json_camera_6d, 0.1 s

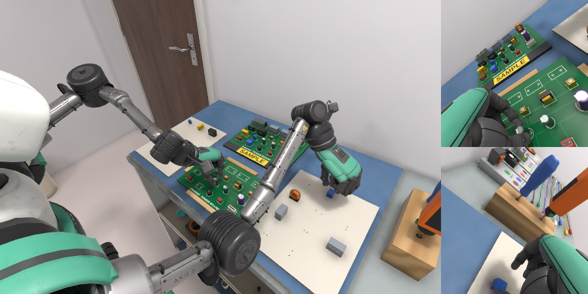R 305 105 582, 9 76 64, 71 40 -58, 21, tips 15 21 124, 15 71 125, 7 44 74, -10 40 66, -21 39 59. L -20 94 669, 11 76 64, -63 55 -54, 2, tips 23 -34 125, 21 -59 125, 6 -44 74, -10 -40 66, -21 -39 59. Base. Camera 551, -10 -76 -64
{"right": {"position": [0.305, 0.105, 0.582], "rotation": [0.698, -0.506, 0.507, 0.711, 0.403, -0.576], "gripper": 0.021, "thumb": [0.015, 0.021, 0.124], "index": [0.015, 0.071, 0.125], "middle": [0.007, 0.044, 0.074], "ring": [-0.010, 0.040, 0.066], "little": [-0.021, 0.039, 0.059]}, "left": {"position": [-0.020, 0.094, 0.669], "rotation": [0.767, 0.341, -0.544, -0.631, 0.552, -0.544], "gripper": 0.002, "thumb": [0.023, -0.034, 0.125], "index": [0.021, -0.059, 0.125], "middle": [0.006, -0.044, 0.074], "ring": [-0.010, -0.040, 0.066], "little": [-0.021, -0.039, 0.059]}, "base": [0.000, 0.000, 0.000]}

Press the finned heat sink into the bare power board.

{"right": {"position": [0.305, 0.105, 0.582], "rotation": [0.698, -0.506, 0.507, 0.711, 0.403, -0.576], "gripper": 0.021, "thumb": [0.015, 0.022, 0.124], "index": [0.015, 0.071, 0.125], "middle": [0.007, 0.044, 0.074], "ring": [-0.010, 0.040, 0.065], "little": [-0.021, 0.039, 0.059]}, "left": {"position": [-0.020, 0.095, 0.669], "rotation": [0.764, 0.343, -0.547, -0.635, 0.551, -0.542], "gripper": 0.000, "thumb": [0.023, -0.039, 0.124], "index": [0.020, -0.054, 0.124], "middle": [0.006, -0.044, 0.074], "ring": [-0.010, -0.040, 0.065], "little": [-0.021, -0.040, 0.059]}, "base": [0.000, 0.000, 0.000]}
